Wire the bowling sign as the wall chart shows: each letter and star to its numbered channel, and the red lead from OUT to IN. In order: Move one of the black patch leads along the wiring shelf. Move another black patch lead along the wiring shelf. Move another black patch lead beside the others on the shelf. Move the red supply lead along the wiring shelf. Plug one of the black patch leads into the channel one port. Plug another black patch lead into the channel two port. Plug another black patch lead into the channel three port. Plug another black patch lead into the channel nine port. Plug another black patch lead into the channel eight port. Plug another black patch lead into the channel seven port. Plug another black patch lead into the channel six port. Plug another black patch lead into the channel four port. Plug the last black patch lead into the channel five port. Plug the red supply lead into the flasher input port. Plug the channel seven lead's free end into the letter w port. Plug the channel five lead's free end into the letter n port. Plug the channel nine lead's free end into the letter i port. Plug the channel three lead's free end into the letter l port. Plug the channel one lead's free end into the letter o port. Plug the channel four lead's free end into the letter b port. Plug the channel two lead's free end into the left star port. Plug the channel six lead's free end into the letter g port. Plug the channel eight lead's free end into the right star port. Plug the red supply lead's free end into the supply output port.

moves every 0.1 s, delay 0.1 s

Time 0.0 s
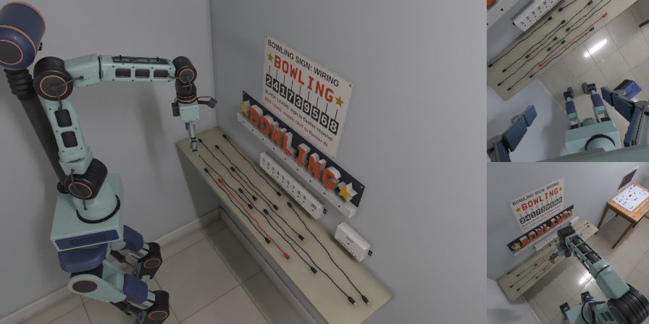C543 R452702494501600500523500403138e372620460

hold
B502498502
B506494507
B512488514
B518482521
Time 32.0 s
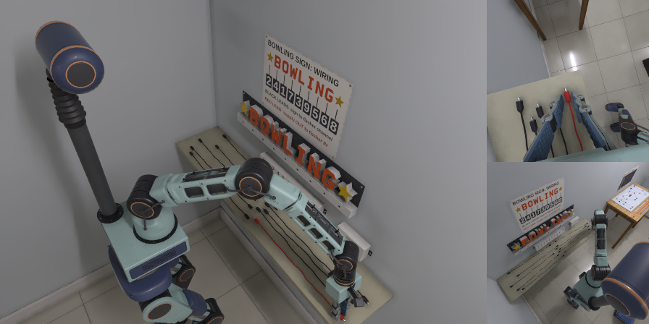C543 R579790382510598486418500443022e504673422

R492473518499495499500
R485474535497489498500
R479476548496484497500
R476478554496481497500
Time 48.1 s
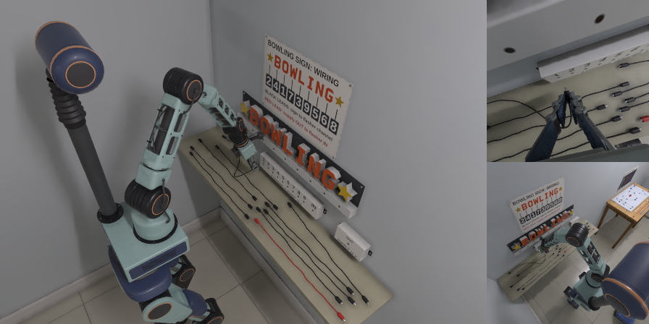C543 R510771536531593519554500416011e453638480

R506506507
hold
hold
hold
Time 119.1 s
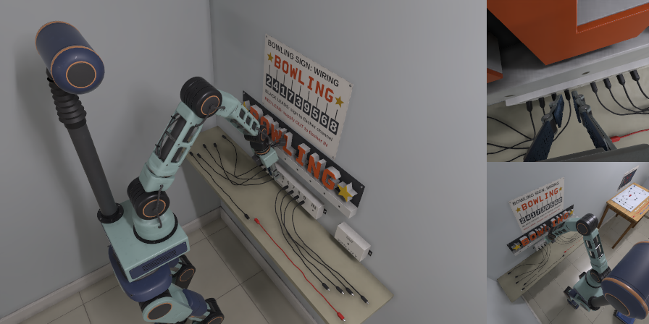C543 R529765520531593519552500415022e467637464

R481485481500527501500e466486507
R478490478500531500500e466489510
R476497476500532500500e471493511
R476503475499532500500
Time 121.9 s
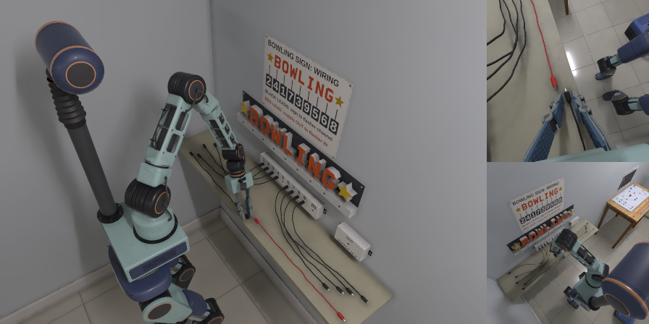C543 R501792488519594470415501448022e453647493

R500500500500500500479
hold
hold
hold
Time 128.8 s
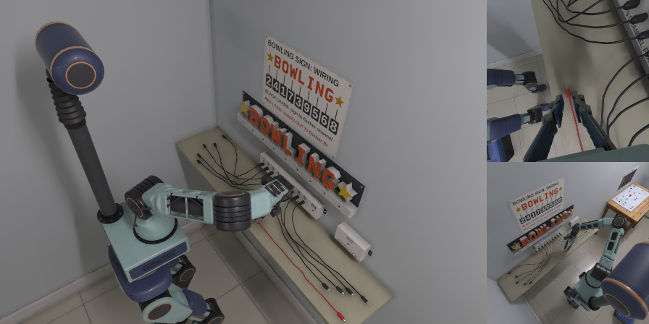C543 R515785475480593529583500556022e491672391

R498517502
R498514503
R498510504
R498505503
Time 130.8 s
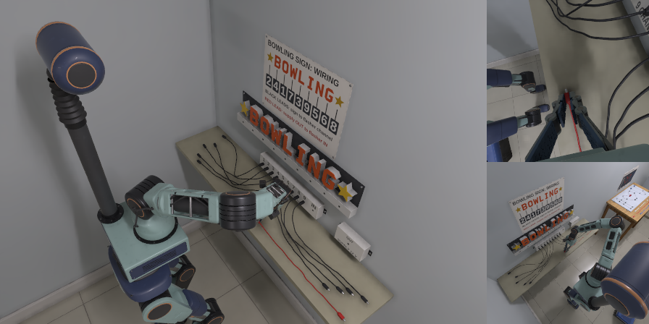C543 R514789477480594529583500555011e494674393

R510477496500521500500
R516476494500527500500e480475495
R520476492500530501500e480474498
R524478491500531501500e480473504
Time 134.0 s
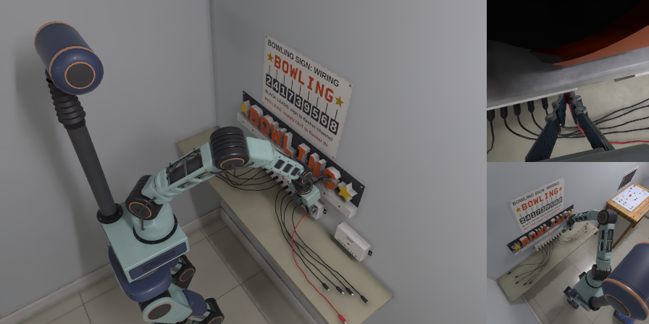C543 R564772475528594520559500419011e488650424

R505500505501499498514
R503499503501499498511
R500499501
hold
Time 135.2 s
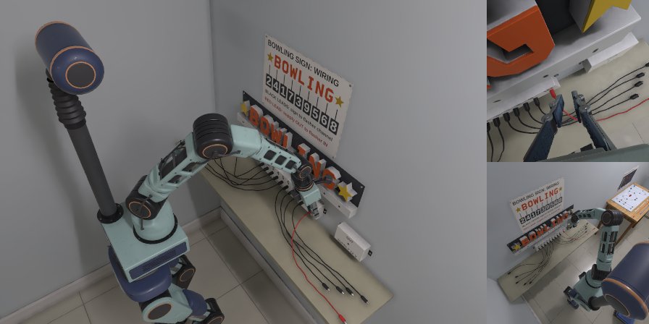C543 R564757457531595509526500404022e477639425

R515503449499532504500e508505502
R516510449499532505500
R516515449500532505500
R516518453500532504500
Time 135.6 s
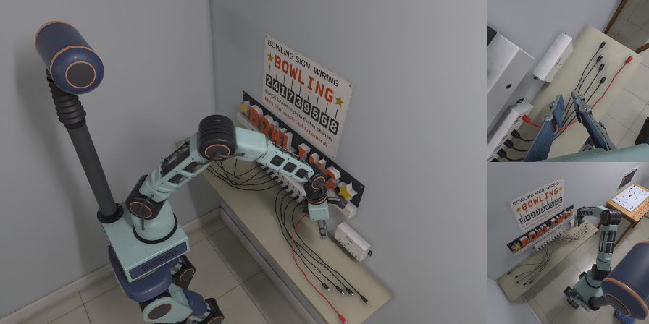C543 R571761435525597495478501402022e483644425

R515521455501531503500
R515524458501531503500
R514526461501530503500
R512528467501525502500
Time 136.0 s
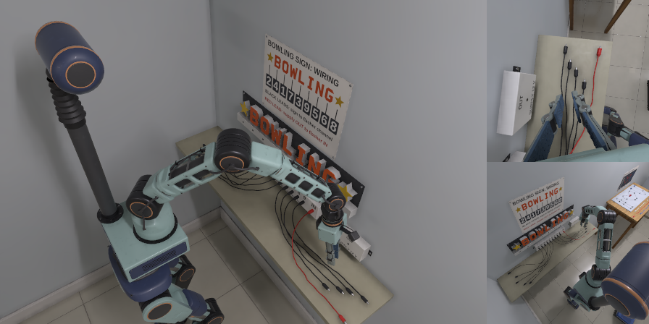C543 R577769418516598488440500420022e490652424

R509527473501517500500
R506524482500509500500
R504520490
R502511496e503507495
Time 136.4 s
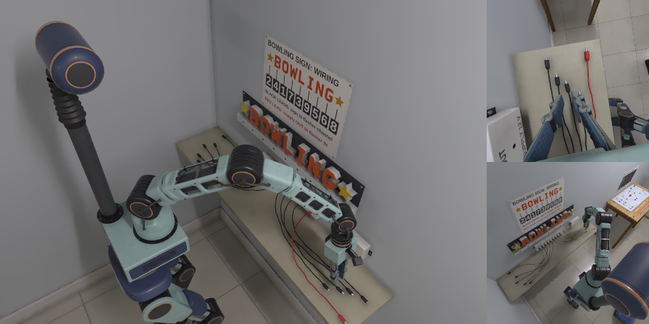C543 R580781408511599487424500436022e499663422

hold
hold
hold
R501506498500496500503
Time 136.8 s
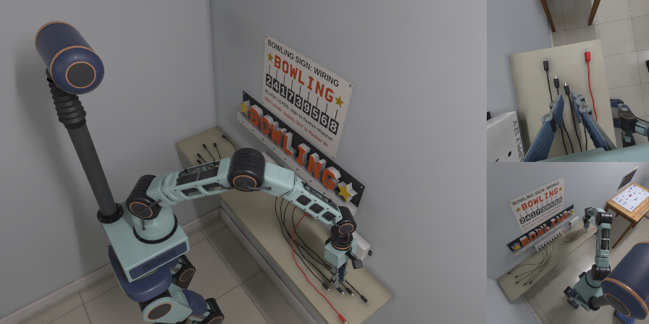C543 R580782407512598487424500435022e499665420

R502512496500494500500
R502516496500496500500
R503516498
R503514497
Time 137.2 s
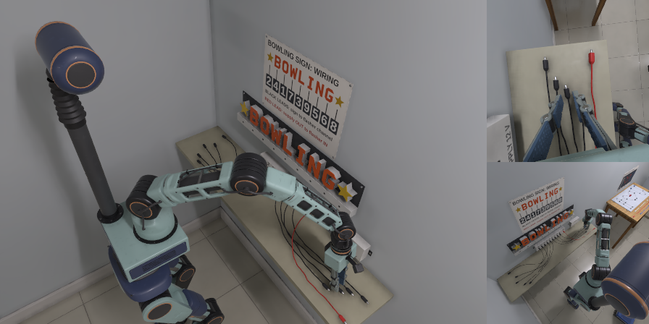C543 R581788406512598487428500431025e501668419

R503511497
R501506498
hold
hold
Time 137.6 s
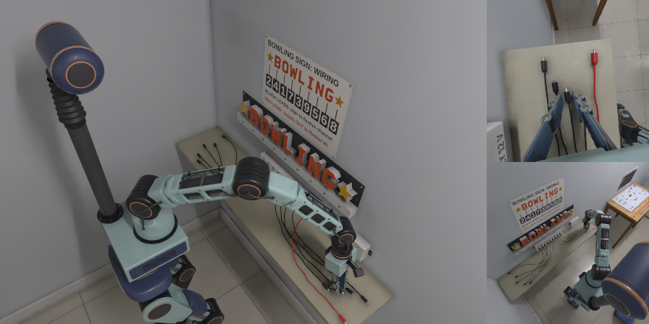C543 R582791405512598487428500431025e502672418

hold
R501502499
R501504498
R500500500
R500500500500500500500
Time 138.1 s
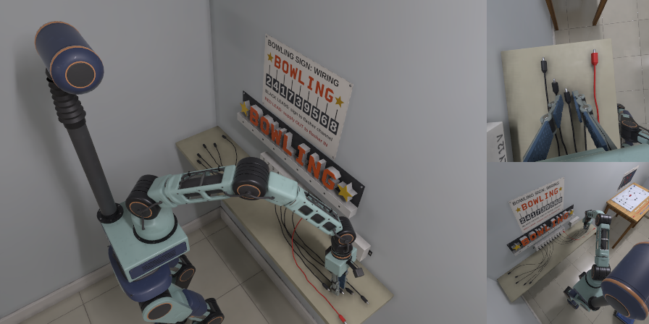C543 R582791405512598487428500431025e503672418

hold
hold
hold
hold
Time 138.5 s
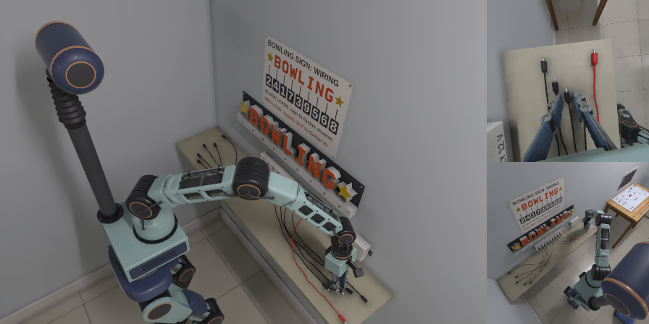C543 R582791405513598487428500431025e502671418

hold
R500500500500500500475
hold
hold
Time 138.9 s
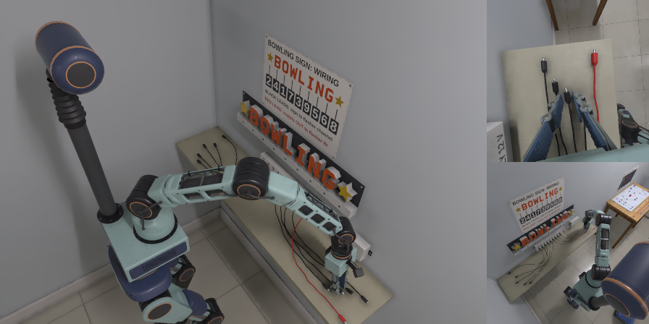C543 R582791405513598487428500431025e502671418

R500500500
hold
hold
hold
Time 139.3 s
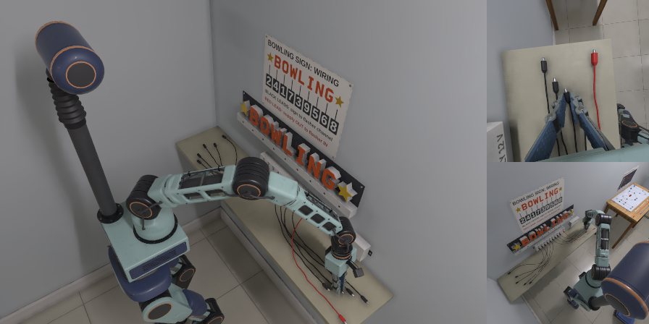C543 R582791405513598487428500431012e502671418

hold
R500488500
R499475501500498500500
R494460504500493500500
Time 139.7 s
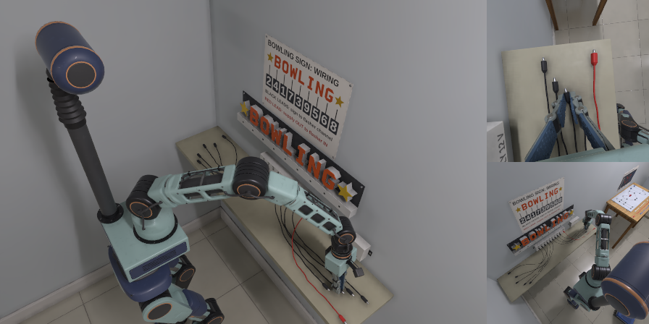C543 R582788405513598487428500430012e501668418

R488452508500488500500
R481446516500483500500
R476445524500481501500
R471449532500480501500
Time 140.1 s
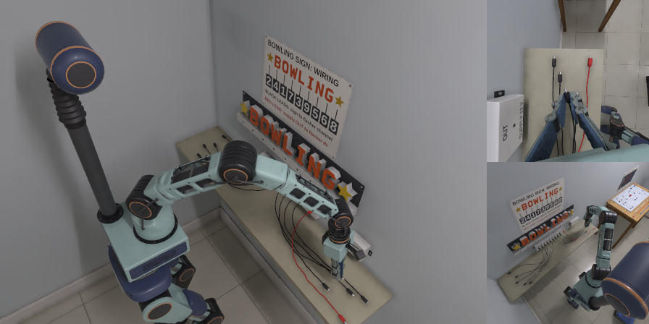C543 R577769409516598489441501419012e492655419

R468455538500479501500e462464504
R465461543500479502500
R464466547501480502500
R465472552501481501500
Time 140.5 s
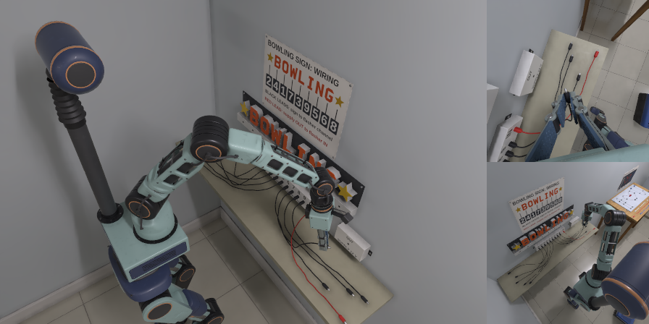C543 R563749425518598494469500405012e474638422

R465476554500482501500
R466481556500482501500
R467484559501481501500
R467487561501482501500
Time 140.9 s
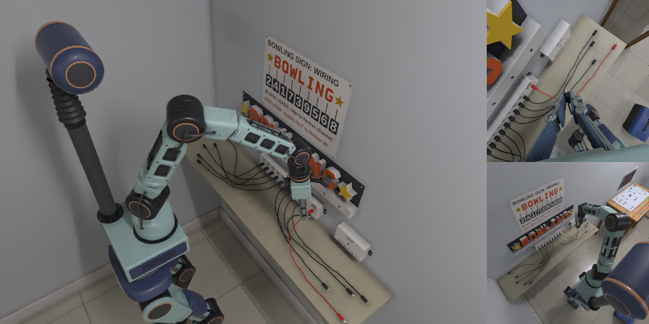C543 R548738448519598498496499400012e460629429

R469490561500482501500
R471494561500482501500
R472496562501482501500e499500508
R474498564501481501500
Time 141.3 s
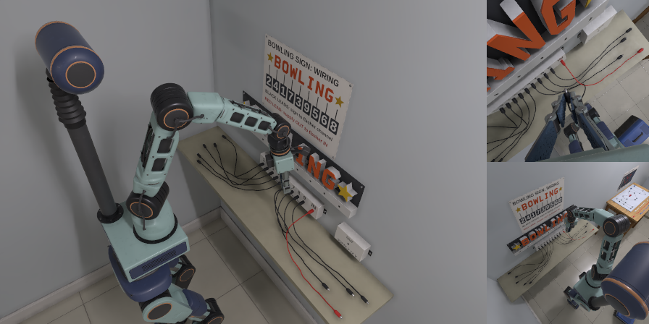C543 R534734474518598503523499403012e452625436

R477500564501481501500
R479503566501482501500
R482505563501485500500
R487507557501490500500
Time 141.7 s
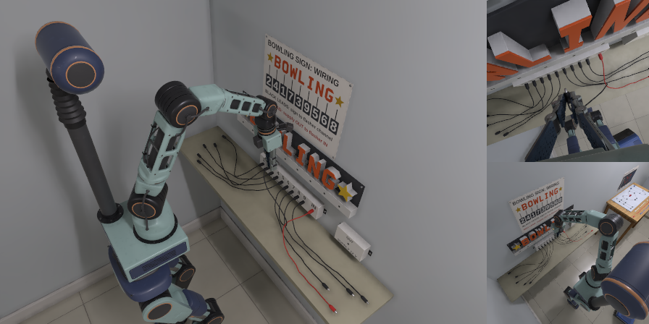C543 R522734506515598509552500415012e459628443

R493508547
R499508535
R504508524
R504505511
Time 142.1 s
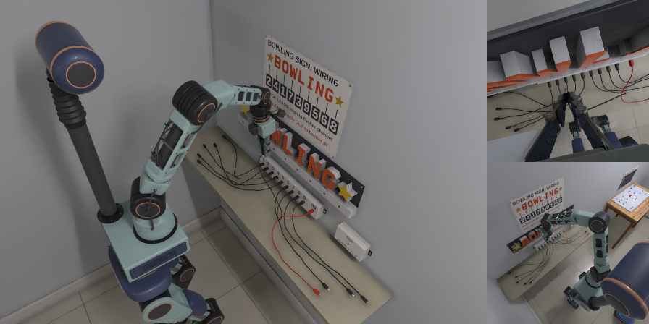C543 R520738525514599510557500418012e467634451

R501501503
hold
hold
hold
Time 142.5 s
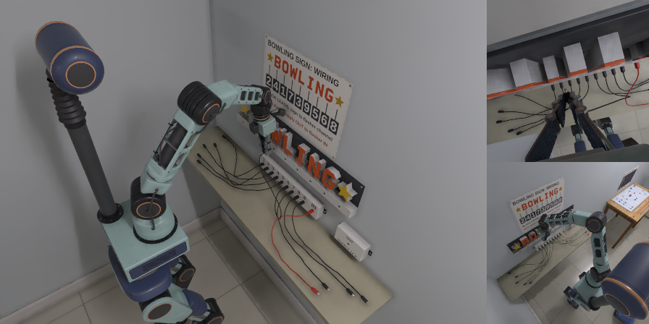C543 R521738527515598510557500418012e468634452

hold
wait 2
R505501503
R509502505
R509502505
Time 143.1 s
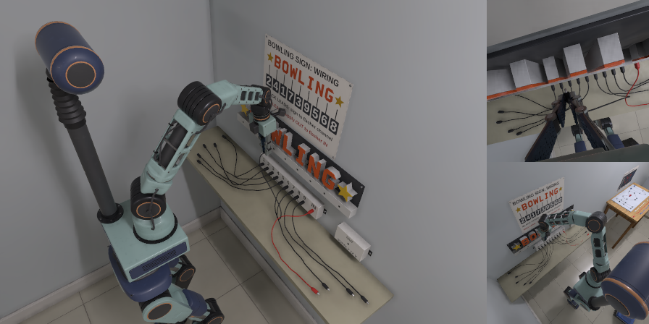C543 R521738527515598510557500418012e468634452

R507501504
R506500504500500499500e507505501
R507500505
R509500506
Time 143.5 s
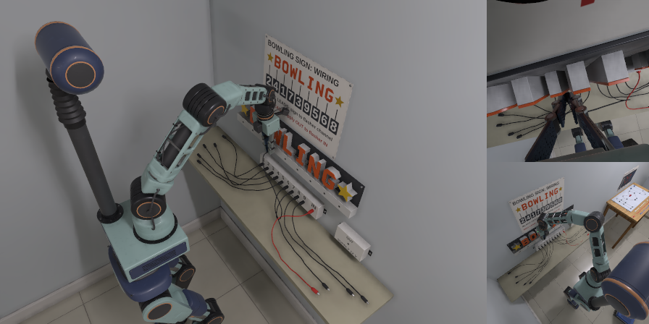C543 R525739529515598510557500418012e472637453

R510500507
R509500506
hold
hold
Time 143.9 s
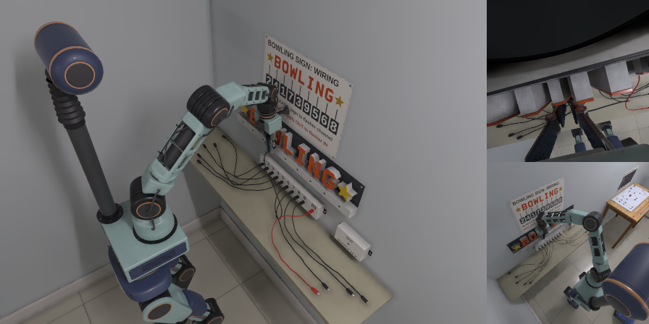C543 R526739530514599509557500418012e474638454

R504500502501500498514
R501500501501500498510
R499500499501500499500
R499499499
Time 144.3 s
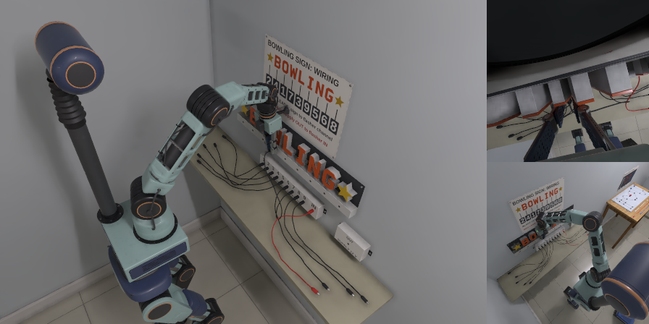C543 R526739530515598509557499418022e473638454

R496490498
R491482498500498500500
R476484504500491500500
R461493513500483500500
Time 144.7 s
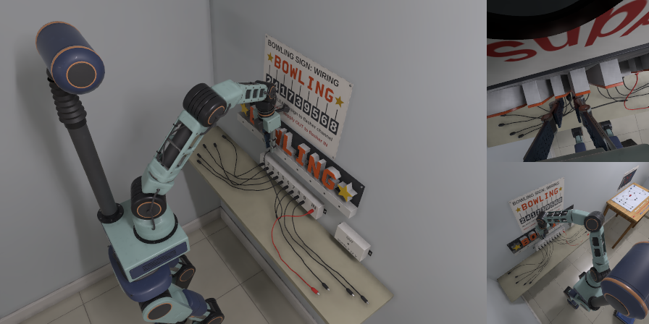C543 R523734530515598511559500419022e468634452

R450503520500475500500
R445510523500470500500
R444515524500468500500
R446517525499468501500e508506508
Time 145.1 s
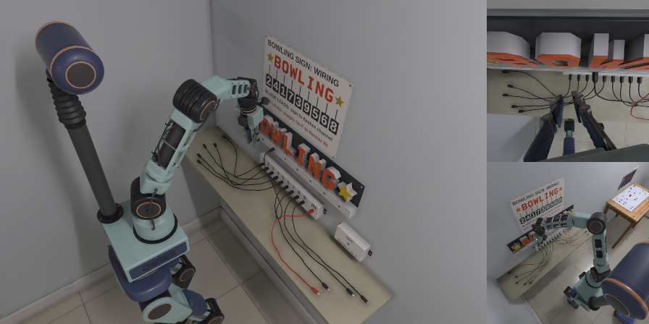C543 R501736538510598515586499448022e464632453

R447520525499468501500e514510512
R449524524500468501500
R450527525501468501500
R451531524501468501500
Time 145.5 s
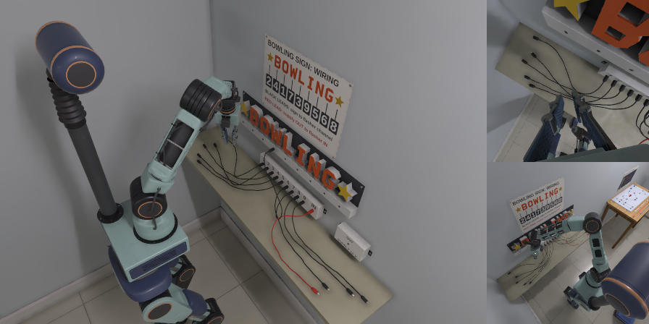C543 R481744548503599517599499489022e469636458

R456534523500468500500
R461537521500468500500
R464542519501468500500
R468545517501470501500
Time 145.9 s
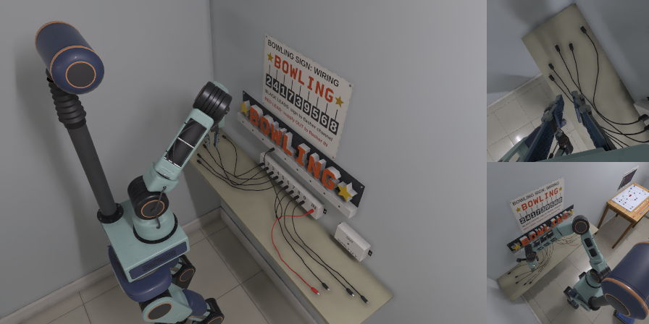C543 R461759558495599516593499537022e476646472

R473541515501479501500e510534530
R480536511501488500500e504527525
R487529507
R493522503500499500500
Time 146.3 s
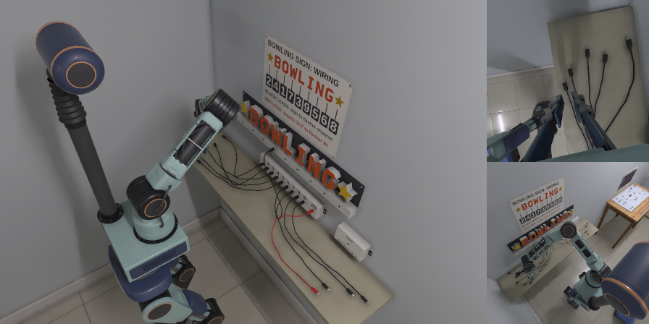C543 R449777565489599513575500566022e480661485

R497511501
R500503500501500500500
hold
hold
